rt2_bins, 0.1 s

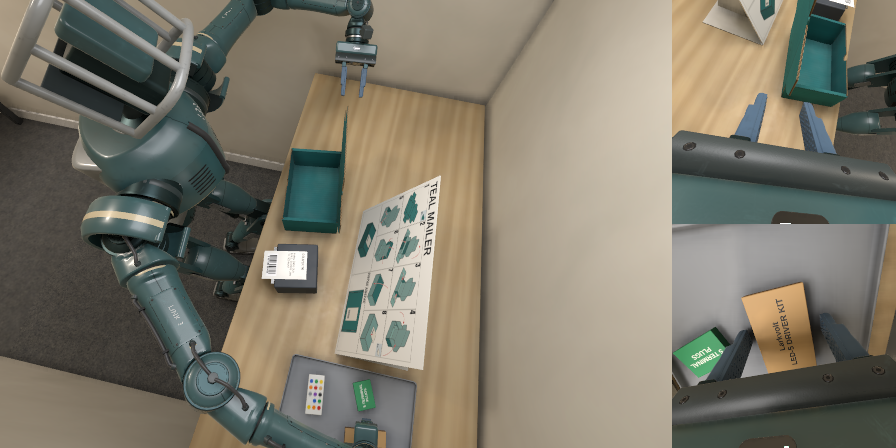R 540 -600 797, 13 -1 -99, -5 -100 0, 82. L 466 276 994, -3 -76 -65, -100 2 1, 40. Base. Camera 426 -426 1655, 2 40 -92, 100 5 4

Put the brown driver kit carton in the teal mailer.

0 128 128 129 128 128 128 65 128 128 128 128 128 128 162 128 128 128
